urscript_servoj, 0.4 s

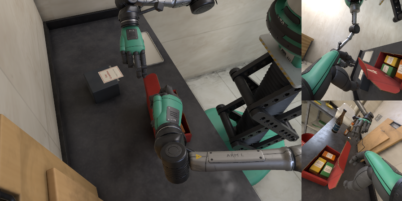R joints 69 9 -36 59 81 -86 -57, 585 17 205, -3 19 -98, 0 98 19, 55, tips 15 11 124, 24 82 126, 6 82 125, -10 40 66, -21 39 59. L joints 95 55 -101 66 -12 79 51, 555 213 231, 28 -62 -73, 44 76 -48, 64, tips 15 -7 125, 23 -86 126, 6 -86 125, -10 -40 66, -21 -39 60. Torso joints 248. Base. Camera 631 571 743, -9 -61 -79, -99 15 0
servoj([1.1967, 0.1552, -0.6324, 1.0299, 1.4050, -1.4945, -0.9956]) # right
rq_move(108) # right
set_thumb([0.015, 0.011, 0.124]) # right
set_index([0.024, 0.082, 0.126]) # right
set_middle([0.006, 0.082, 0.125]) # right
set_ring([-0.010, 0.040, 0.066]) # right
set_little([-0.021, 0.039, 0.059]) # right
servoj([1.6593, 0.9523, -1.7559, 1.1490, -0.2013, 1.3763, 0.8866]) # left
rq_move(85) # left
set_thumb([0.015, -0.007, 0.125]) # left
set_index([0.023, -0.086, 0.126]) # left
set_middle([0.006, -0.086, 0.125]) # left
set_ring([-0.010, -0.040, 0.066]) # left
set_little([-0.021, -0.039, 0.060]) # left
set_torso([0.248])
set_base([0.000, 0.000, 0.0000])

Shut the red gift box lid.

servoj([1.2475, 0.1039, -0.6363, 0.8750, 1.3972, -1.4713, -1.0807]) # right
set_index([0.024, 0.081, 0.126]) # right
set_ring([-0.010, 0.040, 0.065]) # right
servoj([1.6213, 0.8132, -1.7600, 0.9094, -0.2397, 1.5744, 0.7901]) # left
set_thumb([0.015, -0.008, 0.124]) # left
set_middle([0.006, -0.087, 0.125]) # left
set_little([-0.021, -0.039, 0.059]) # left
set_base([0.000, 0.000, -0.0002])
